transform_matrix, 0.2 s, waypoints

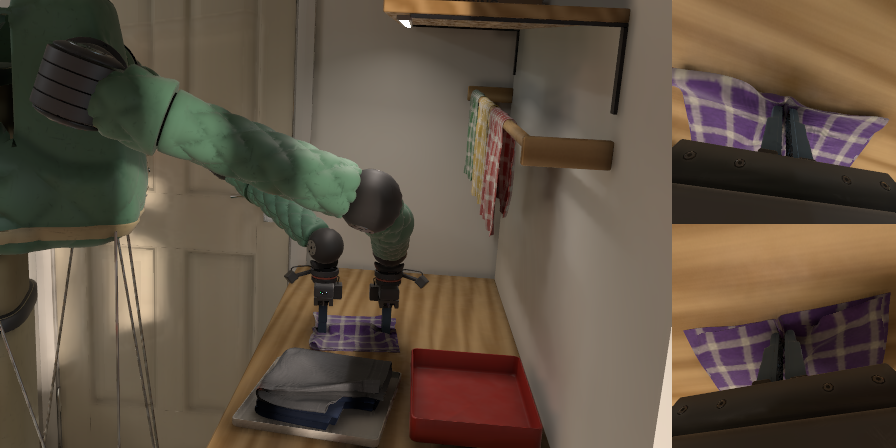R 750 169 814, 1 0 -100, -17 -99 0, 5. L 593 191 816, 0 0 -100, 18 98 0, 7. Base. Camera 251 -1641 1529, 19 95 -23, 98 -18 5
right matrix: 0.985 -0.171 0.007 0.750 -0.171 -0.985 -0.004 0.169 0.007 0.003 -1.000 0.814; gripper: 0.005
left matrix: -0.984 0.178 0.001 0.593 0.178 0.984 -0.003 0.191 -0.002 -0.003 -1.000 0.816; gripper: 0.007
base: 0.000 0.000 0.000

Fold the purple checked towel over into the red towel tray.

right matrix: 0.984 -0.178 -0.002 0.750 -0.178 -0.984 -0.005 0.169 -0.001 0.006 -1.000 0.826; gripper: 0.007
left matrix: -0.983 0.183 -0.002 0.592 0.183 0.983 0.000 0.192 0.002 -0.001 -1.000 0.825; gripper: 0.005
